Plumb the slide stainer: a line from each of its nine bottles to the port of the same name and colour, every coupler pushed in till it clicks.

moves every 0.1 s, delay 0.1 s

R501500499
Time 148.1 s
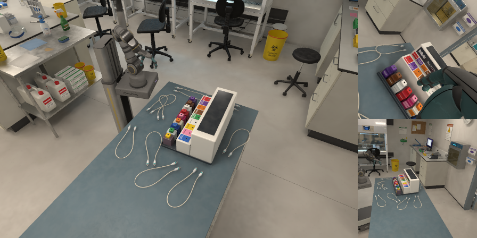C546 R448687547500600500597500478081t513490603i518589604m503590605e392667617

hold
Ri501500500
Rm501500500
R501500500i502500500m502500500
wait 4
R502500498i500499500
R507500491499503499500t500506501i500491501m500494500
R515500481497506496500t500511501i500486501m500488500
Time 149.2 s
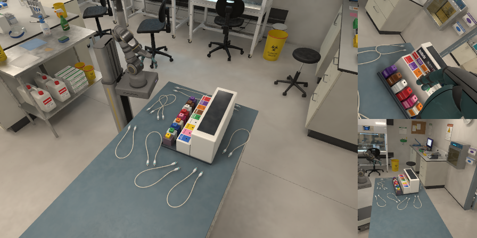C546 R448687547500600500597500477081t513490603i520588604m505590605e392667617

R527501464494512493500t500512501i500487501m500488500
R537502449492517489500t500512500i500488500m500488500
R542502434490522486500t500511500i500490500m500488500
R544501425488525483500t500510500i500497500m500489500
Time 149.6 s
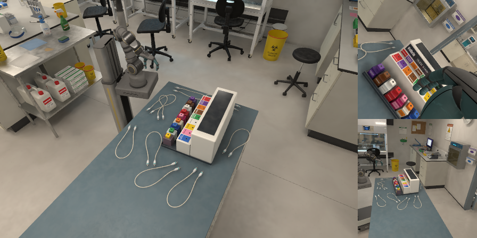C546 R453687541505600496595495470063t513501605i520574606m505578605e397666614

R540500420486527481500t500505500i500497500m500495500
R535500417485529480500t500504500m500497500
R527500417485530479500t500510499i500493499m500495499
R519500417485531478500t500501500i500499500m500499500
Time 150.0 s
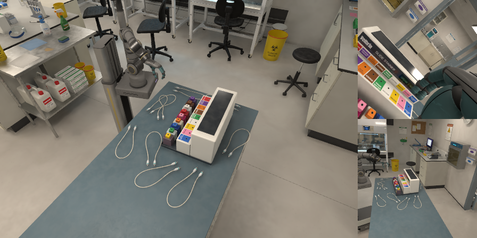C546 R468687514521595479579471446043t513511605i520567606m505567605e409665607

R509500420486532478500t500499500
R499501423486533478500i500502500
R489503430488533479500
R482505437489533480500
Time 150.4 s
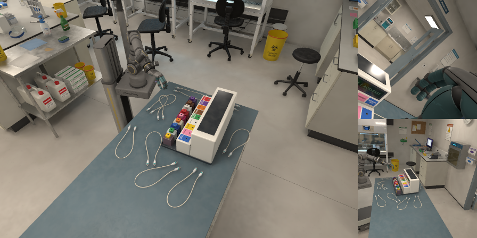C546 R473687491531586459552449432039t513514604i520565606m505565605e421666599

R479507448492529483500
R478508459494526486500e502508477
R476509467496523488500e494506479
R472511472497523488500
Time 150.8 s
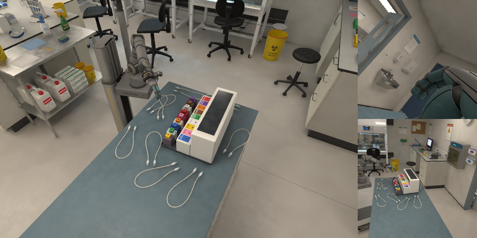C546 R467688469530573438512433427040t513513605i520566605m505566605e427670592

R465515473497526487500
R460520473498530485500
R453528476499534484500
R448534480502536484500
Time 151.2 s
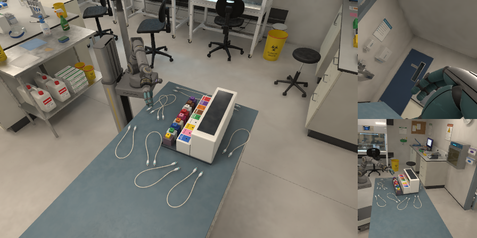C546 R456693460521567429482432429040t513513605i520566605m505566605e426672586

R445540488504537485500
R445544495506537485500
R448549504509537486500
R452553512511537486500
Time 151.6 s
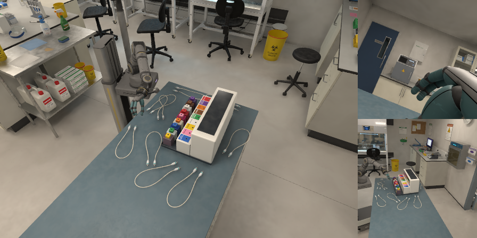C546 R439704454504567426444440442040t513513605i520566605m505566605e430676580

R456556520514536486500
R461558526516535486500
R468558532518534485500
R474557537520532485500
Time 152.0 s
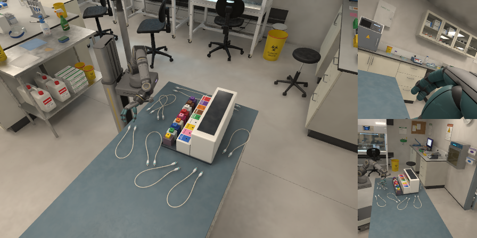C546 R425720458489576435420455461040t513513605i520566605m505566605e431680574

R482555543522531485500
R489553547524529485500
R497549550526528484500
R504546551527525483500
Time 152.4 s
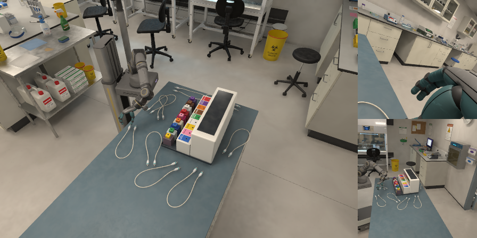C546 R416741473484591462403478488040t513513605i520566605m505566605e430684570

R509542547525522484500
R511539541522517486500
R509532529516512490500
R506525517510507494500e493508491
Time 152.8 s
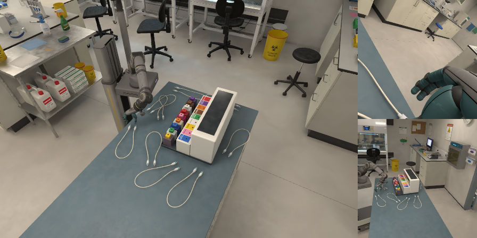C546 R417755489495599491401496510040t513513605i520566605m505566605e428687566

R503515508
hold
hold
hold
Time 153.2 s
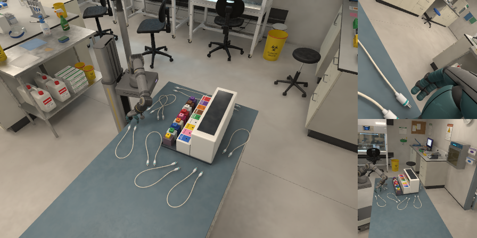C546 R419762494500600500401500517040t513513605i520566605m505566605e426689564

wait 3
R501499500
hold
hold
R501506500500499500500t500506500i500495500m500495500
R501513500
R501523501500498500500i500495500m500495500
R501528501500498499500t500505500i500495500m500495500
